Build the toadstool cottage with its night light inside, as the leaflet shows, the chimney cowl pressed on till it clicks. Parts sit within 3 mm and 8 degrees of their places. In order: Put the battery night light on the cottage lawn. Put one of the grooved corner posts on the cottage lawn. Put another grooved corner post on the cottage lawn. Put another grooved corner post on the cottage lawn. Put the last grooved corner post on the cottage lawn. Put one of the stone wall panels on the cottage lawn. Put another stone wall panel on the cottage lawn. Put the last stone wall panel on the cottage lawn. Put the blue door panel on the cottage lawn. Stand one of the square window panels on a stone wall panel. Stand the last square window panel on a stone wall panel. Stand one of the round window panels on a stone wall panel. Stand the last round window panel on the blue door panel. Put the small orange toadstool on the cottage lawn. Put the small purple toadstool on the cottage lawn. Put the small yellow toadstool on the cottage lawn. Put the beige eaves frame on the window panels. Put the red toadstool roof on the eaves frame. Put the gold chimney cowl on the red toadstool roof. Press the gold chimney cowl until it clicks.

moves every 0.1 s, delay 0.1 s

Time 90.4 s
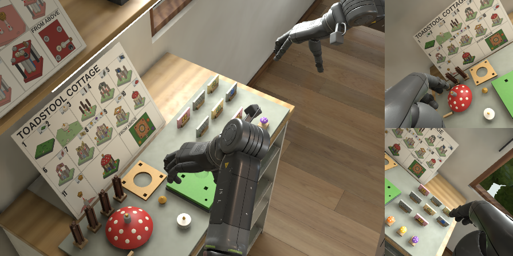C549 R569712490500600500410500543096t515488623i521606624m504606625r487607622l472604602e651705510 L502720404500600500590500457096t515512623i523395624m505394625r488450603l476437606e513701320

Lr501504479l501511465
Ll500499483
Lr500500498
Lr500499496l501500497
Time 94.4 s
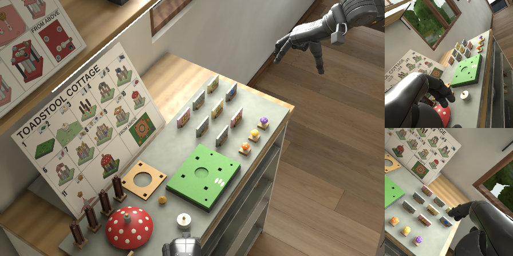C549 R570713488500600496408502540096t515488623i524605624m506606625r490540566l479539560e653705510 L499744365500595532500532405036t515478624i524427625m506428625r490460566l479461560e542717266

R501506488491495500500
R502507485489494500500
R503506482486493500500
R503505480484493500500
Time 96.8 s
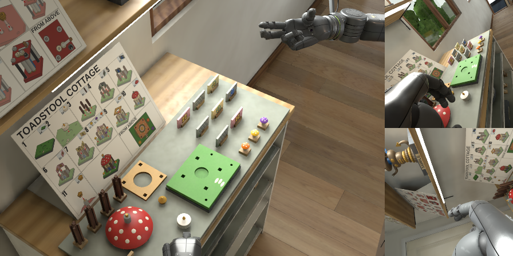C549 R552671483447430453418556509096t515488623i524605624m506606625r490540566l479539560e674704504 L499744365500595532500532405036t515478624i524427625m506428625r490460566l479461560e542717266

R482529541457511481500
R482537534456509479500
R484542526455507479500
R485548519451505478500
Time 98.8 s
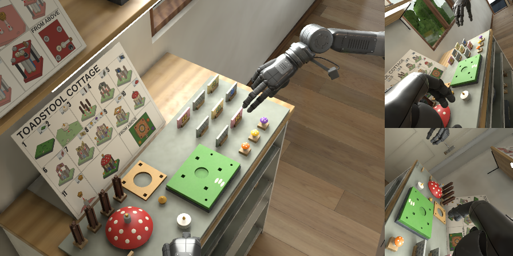C549 R547742483460592497434469432096t515488623i524605624m506606625r490540566l479539560e656719508 L499744365500595532500532405036t515478624i524427625m506428625r490460566l479461560e542717266

R510505491488502489500e498504500
R508503493491501491500e499501500 Le500497500
R506502496494501494500e498502500
R503499498496500497500e499501500
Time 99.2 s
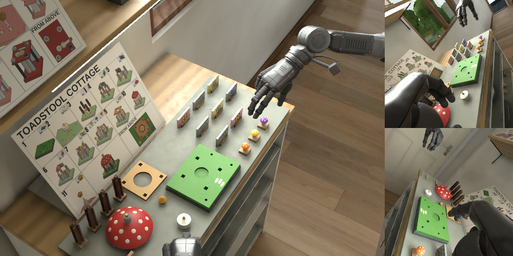C549 R552744479475595482427469439096t515488623i524605624m506606625r490540566l479539560e655721508 L498744365500595532500532405036t515478624i524427625m506428625r490460566l479461560e542716266

hold
R500499500
hold
hold
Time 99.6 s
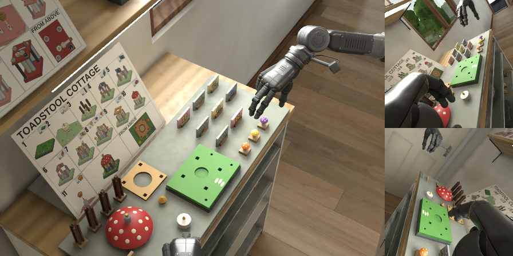C549 R552745478476595480427469439096t515488623i524605624m506606625r490540566l479539560e655721508 L499744365500595532500532405036t515478624i524427625m506428625r490460566l479461560e542716266

B501500499
B510499493
B525498484
B539497474
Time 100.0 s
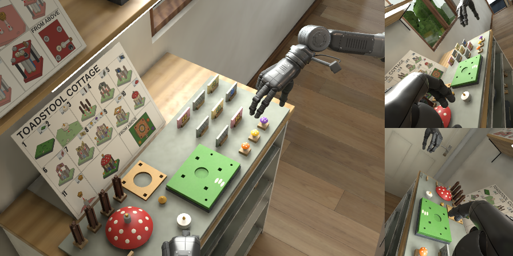C549 R553744480475595481427469440096t515488623i524605624m506606625r490540566l479539560e655721509 L498744367500595532498532405036t515479624i524427625m506428625r490460566l479461560e540716267

B548496468
B549496467
B542496472
B528498481
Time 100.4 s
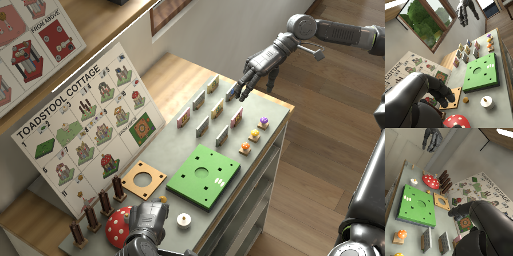C549 R542745498475595482421469447096t515488623i524605624m506606625r490540566l479539560e649721516 L477745391504595531490531406036t515479624i524427625m506428625r490460566l479461560e510717288

hold
hold
hold
hold
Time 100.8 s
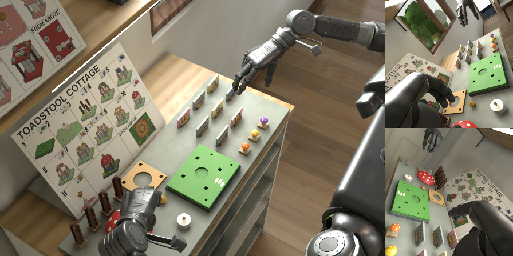C549 R544744499473595484420469448096t515488623i524605624m506606625r490540566l479539560e649720517 L477744393503595531488532406036t515479624i524427625m506428625r490460566l479461560e507716290

hold
hold
hold
hold
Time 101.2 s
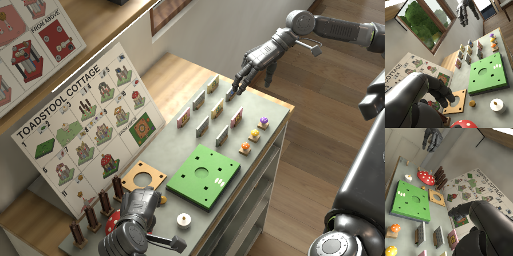C549 R543745500474595483420469448096t515488623i524605624m506606625r490540566l479539560e648721517 L476744394504595531488531406036t515479624i524427625m506428625r490460566l479461560e507716291

hold
L506504505498495500500t500503500i500497500m500497500
L511510511496490499500t500506500i500495500m500494500
L517514517494486498500t500505500
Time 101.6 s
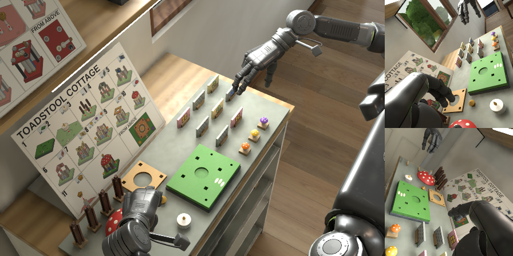C549 R543744500474595483420469448096t515488623i524605624m506606625r490540566l479539560e648721517 L478746396502596529495529404041t515481624i524425626m506425625r490460566l479461560e507716291

L520516521493483498500
L523519523493482498500
L522521522493482498500
L520522520493482498500
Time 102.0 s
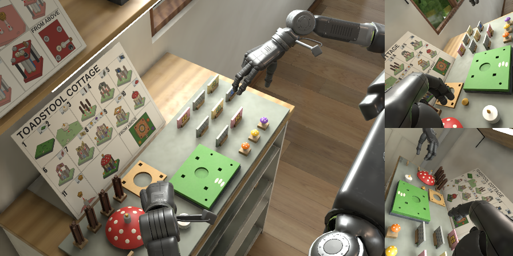C549 R543745500474595483420469448096t515488623i524605624m506606625r490540566l479539560e649721517 L486754404500598519518519404047t515484624i524422626m506422625r490460566l479461560e503719295

L517522518493482498500
L513522515493482499500
L511523512493481499500
L508523509493481498500
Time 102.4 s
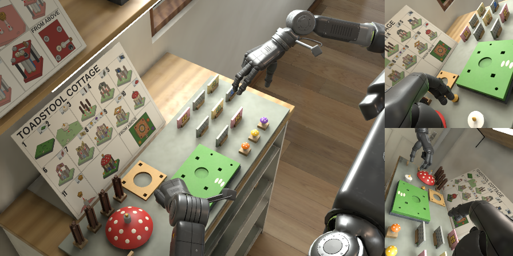C549 R543745500474595483420469448096t515488623i524605624m506606625r490540566l479539560e649721517 L492764411499600509543508410047t515484624i524422626m506422625r490460566l479461560e498726306

L505521506493483498500
L503519504494487499500
L502516501496491500500
L500510500498495500500
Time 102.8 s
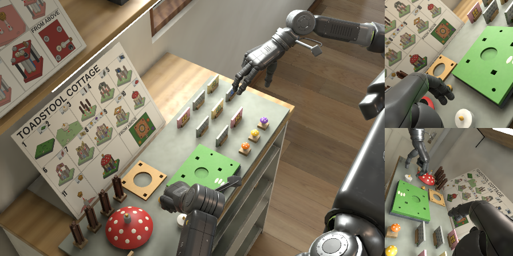C549 R543745500474595483420469448096t515488623i524605624m506606625r490540566l479539560e649721517 L494772412500600501560501420047t515484624i524422626m506422625r490460566l479461560e496732314

hold
L500499499
hold
L500500499
L500507499
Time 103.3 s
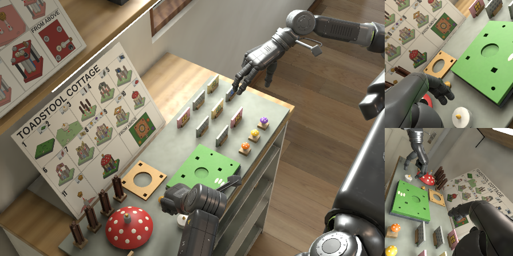C549 R543745500474595483420469448096t515488623i524605624m506606625r490540566l479539560e649721517 L494773412500600500561500421047t515484624i524422626m506422625r490460566l479461560e496733315

L500515499
L500518499
L501517500e502504499
L501510500
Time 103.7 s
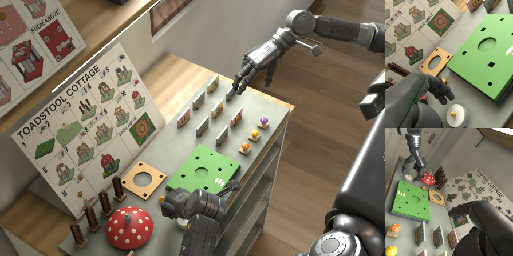C549 R543745500474595483420469448096t515488623i524605624m506606625r490540566l479539560e649721517 L494779412500600500561500421047t515484624i524422626m506422625r490460566l479461560e497735314

L500503499
L500500499
hold
Lt500496500i500503500m500503500
Lt500494500i500505500m500505500
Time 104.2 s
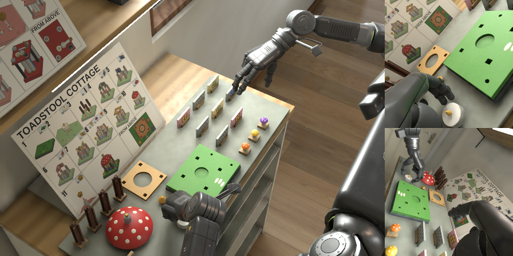C549 R543745500474595483420469448096t515488623i524605624m506606625r490540566l479539560e649721517 L494781412500600500561500421046t515483624i524423626m506422625r490460566l479461560e497735314

Lt500494500i500505500m500505500
Lt500495500i500505500m500505500
Lt500496500i500505500m500505500
Lt500496500i500505500m500505500
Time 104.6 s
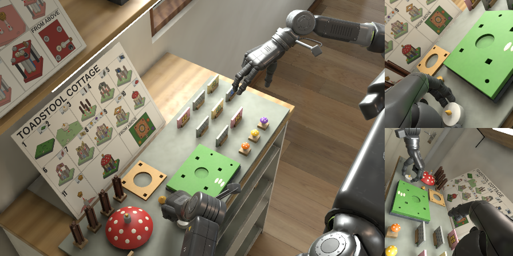C549 R543745500474595483420469448096t515488623i524605624m506606625r490540566l479539560e649721517 L494781412500600500561500421034t515477625i524429626m506428626r490460566l479461560e497735314

Lt500501500i500503500m501500500
Lt500495499m500502499l500500499
Lt501490498i499503499m500503498r500500498l500500497
Lm500504499r500500497l501500497
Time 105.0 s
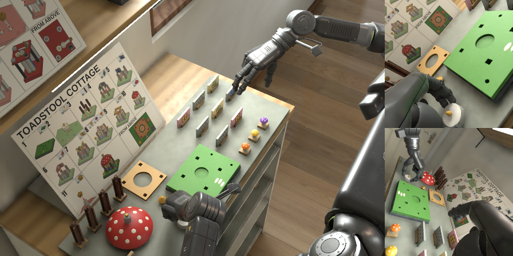C549 R543745500474595483420469448096t515488623i524605624m506606625r490540566l479539560e649721517 L494781412500600500561500421032t515477624i524431626m506429625r490460565l478461559e497735314

L500498500t501490498i499505499m500505499r500500497
L500490500r500500497l501499497
L501481504r500500497
L506475517500499500500r500500497
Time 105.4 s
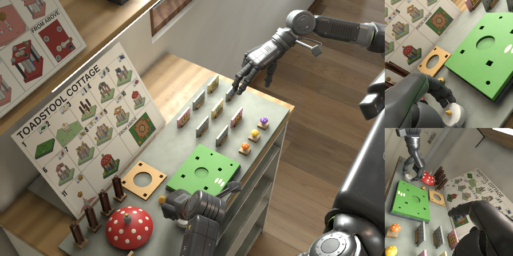C549 R543745500474595483420469448096t515488623i524605624m506606625r490540566l479539560e649721517 L494778413500600500561500421031t515476624i523431626m506430625r490460561l479460555e496734315

L511474532500498500500r500500497l500500498
L515479544500497500500
L516485549500497500500i500505499r500499498l500500498
L517489550500497500500e495503564
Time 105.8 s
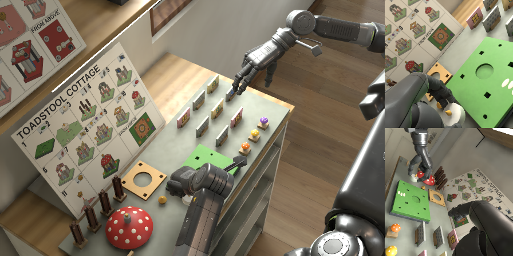C549 R543745500474595483420469448096t515488623i524605624m506606625r490540566l479539560e649721517 L499769429500600500564500423031t515476624i524431626m506430626r490460558l479460553e491737335

L517490549500496500500e498500562
L515496541500496500500r500499499l500499499e502500550
L512504531
L506511517
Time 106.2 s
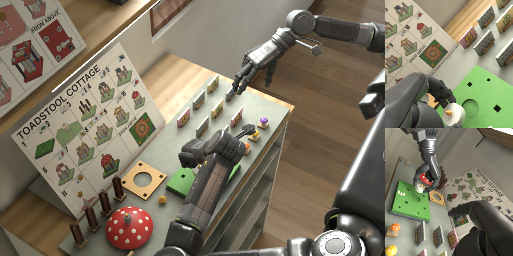C549 R543745501474595483420469448096t515488623i524605624m506606625r490540566l479539560e648721517 L505768447500600499567499426031t515476624i524431626m506429626r490459557l478459552e492737356

L503517507r499499499l500499499
L501512501
hold
hold
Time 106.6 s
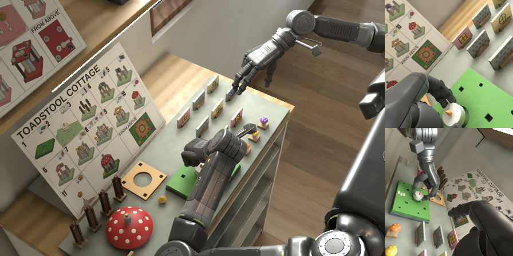C549 R543745500474595483420469448096t515488623i524605624m506606625r490540566l479539560e648721517 L506773449500600500567500426031t515476624i524431626m506429626r490458556l478458551e493739358

hold
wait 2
L500498498
hold
hold
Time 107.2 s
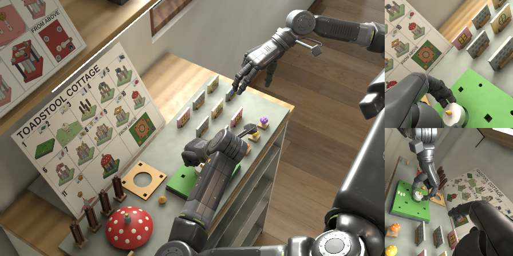C549 R543745500474595483420469448096t515488623i524605624m506606625r490540566l479539560e648721517 L506773449500600500567500426031t515476624i524431626m506429626r490458556l478458551e493739358

hold
L500500498501499500500
L501502498502500501500
L501503498502500501500
L501503499
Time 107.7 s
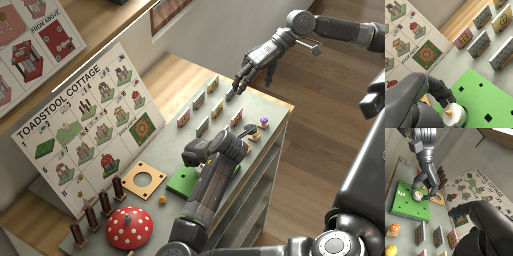C549 R543745500474595483420469448096t515488623i524605624m506606625r490540566l479539560e648721517 L506773449499600501567501426031t515476624i524431626m506429626r490458556l478458551e493740357

L500503499
L500503499
L500504499
L500504499
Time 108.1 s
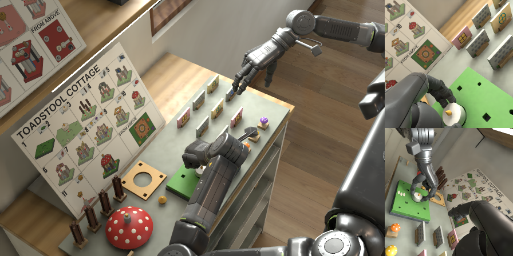C549 R543745500474595483420469448096t515488623i524605624m506606625r490540566l479539560e648721517 L506775449499600502567502426031t515476624i524431626m506429626r490458556l478458551e494741357

L500504498
hold
hold
hold
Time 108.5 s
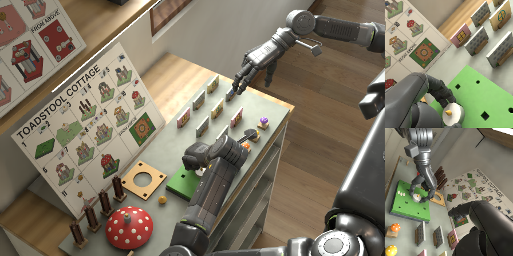C549 R543745500474595483420469448096t515488623i524605624m506606625r490540566l479539560e648721517 L506776449499600502567502426031t515476624i524431626m506429626r490458556l478458551e494742356

Lt500495499i499503499m500503499
Lt500499500i500501500m500501500
Lt500501500i500499500m500499500
Lt500501500i500498500m500498500
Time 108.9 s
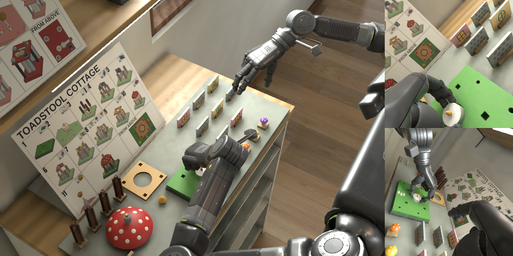C549 R543745500474595483420469448096t515488623i524605624m506606625r490540566l479539560e648721517 L506776449499600502567502426033t515478625i524430626m506429626r490458556l478458551e494742356

Lt500502500i500497500m500497500
Lt500502500i500497500m500497500
Lt500506500i500493500m500494500r500501502l500501501
Lm500496500r500501506l501502505
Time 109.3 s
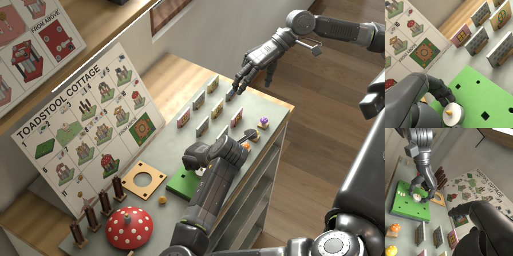C549 R543745500474595483420469448096t515488623i524605624m506606625r490540566l479539560e648721517 L506776449499600502567502426040t515480625i524426626m506425626r490458557l478458551e494742356

Li500496500r500501506l500501504
Lr500501503l501501506
L501494499r500500502
L501483499r500500502l501501503
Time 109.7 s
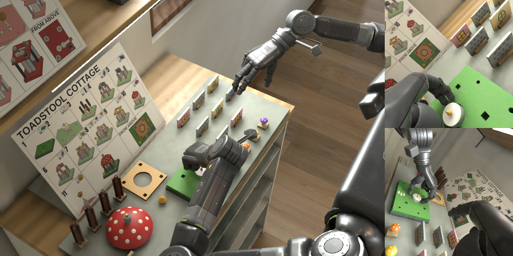C549 R543745500474595483420469448096t515488623i524605624m506606625r490540566l479539560e648721517 L506776449499600502568502426047t515484624i524422626m506422626r490460562l479460558e494742356

L497473497r500500502
L488469491500498500500r500500502l500500501
L476470484500496500500r500500502l500500501
L464476476500496500500e490482474
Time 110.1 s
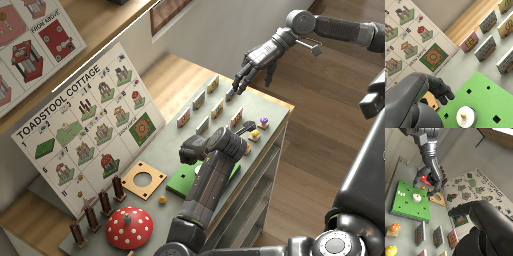C549 R543745500474595483420469448096t515488623i524605624m506606625r490540566l479539560e648721517 L501765446499600502570502428047t515484624i524422626m506422626r490460565l478461559e491736355

L457483471500497500500
L453488468500496499500
L453490468500496499500
L452491468499496500500
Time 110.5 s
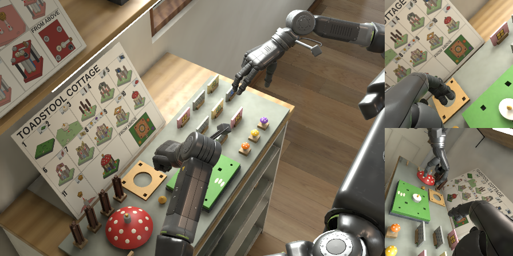C549 R543745500474595483420469448096t515488623i524605624m506606625r490540566l479539560e648721517 L483759434500600502573501432047t515484624i524422626m506422626r490460566l479461560e489731340

L452491468499496500500
L453491468500496500500
L453491468500496500500e502488473
L453491468500496500500e502488476
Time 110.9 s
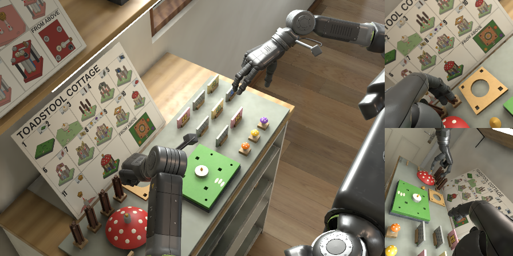C549 R543745500474595483420469448096t515488623i524605624m506606625r490540566l479539560e649721517 L464756421500600501577500436047t515484624i524422626m506422626r490460566l479461560e490727328

L452491468500496501500e502489480
L452491469500496501500
L453491470500496500500
L452494468500496500500
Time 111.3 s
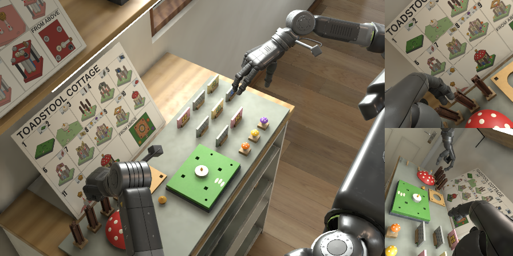C549 R543745500474595483420469448096t515488623i524605624m506606625r490540566l479539560e649721517 L444752408500600501580500440047t515484624i524422626m506422626r490460566l479461560e490723321

L457500471500497500500
L463508475500496501500
L474517482500496501500
L485525489500496500500
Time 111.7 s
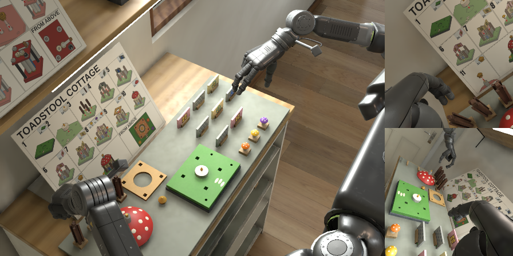C549 R543745500474595483420469448096t515488623i524605624m506606625r490540566l479539560e649721517 L428756398500600501583500444047t515484624i524422626m506422626r490460566l479461560e491723320

L493528494
L498527498
L500525499
L501523500
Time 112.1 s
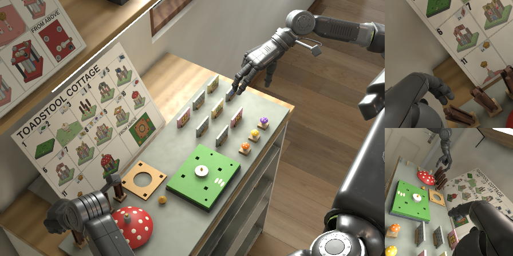C549 R543745500474595483420469448096t515488623i524605624m506606625r490540566l479539560e649721517 L426767397501600501584500446047t515484624i524422626m506422626r490460566l479461560e492728319

L501518500
L501509499e500500499
hold
hold
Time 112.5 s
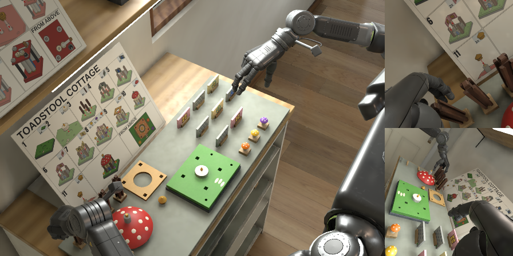C549 R543745500474595483420469448096t515488623i524605624m506606625r490540566l479539560e648721517 L426772397500600500584500446047t515484624i524422626m506422626r490460566l479461560e492729319

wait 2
Lt500497500i500503500m500503500
Lt500495500i500506500m500506500
Lt500495500
Lt500495500i500506500m500506500
